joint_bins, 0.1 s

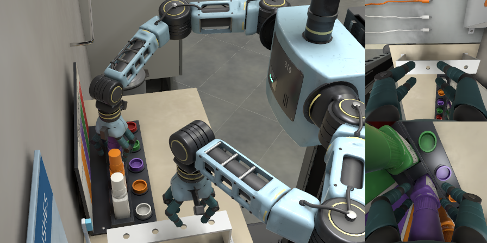R joints 89 19 -106 68 95 -74 -103, 554 -95 891, 0 0 -100, -88 48 0, 58, tips 19 -37 131, 19 37 131, -19 37 131, -19 -37 131. L joints 94 68 -91 125 -88 91 57, 394 244 1000, 1 0 -100, 100 0 1, 40, tips 19 28 131, 19 -28 131, -19 -28 131, -19 28 131. Torso joints 717. Base. Camera 510 823 1789, -13 -74 -66, -99 17 0

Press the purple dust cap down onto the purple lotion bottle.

126 127 128 126 127 129 127 134 128 128 128 128 128 128 128 128 128 128 128 128 128 127 128 127 128 128 128 91 128 128 128 128 128 128 128 128 128 128 128 128 128 128 128 128
